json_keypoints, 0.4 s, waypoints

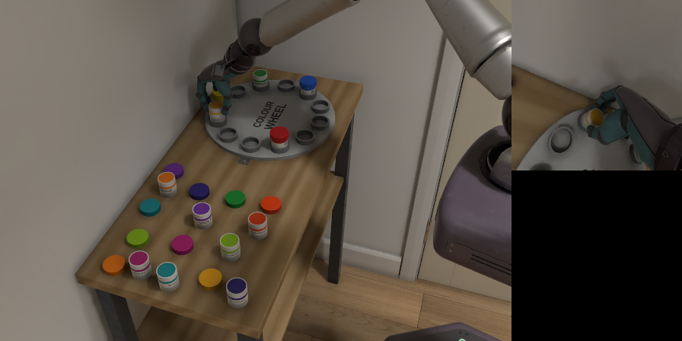R 742 -77 54, 0 0 -100, 100 0 0, 29, tips 15 25 124, 24 69 126, 7 69 125, -10 42 56, -22 42 51. Base. Camera 11 785 848, 44 -60 -66, -83 -56 -4
{"arm": {"points": [742.7, -77.1, 173.8, 717.8, -77.0, 53.8, 767.1, -77.0, 53.7], "thumb": [15.1, 24.6, 124.3], "index": [24.0, 68.7, 125.7], "middle": [6.5, 69.2, 125.0], "ring": [-10.3, 41.8, 56.1], "little": [-21.7, 41.6, 51.2]}, "base": [0.0, 0.0, 0.000]}

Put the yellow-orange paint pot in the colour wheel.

{"arm": {"points": [742.1, -77.2, 164.9, 724.9, -77.2, 44.9, 759.2, -77.2, 44.9], "thumb": [16.4, 37.7, 121.2], "index": [22.8, 60.4, 123.6], "middle": [5.6, 65.2, 123.9], "ring": [-9.9, 41.4, 56.6], "little": [-21.0, 40.8, 51.8]}, "base": [0.0, -0.1, 0.000]}
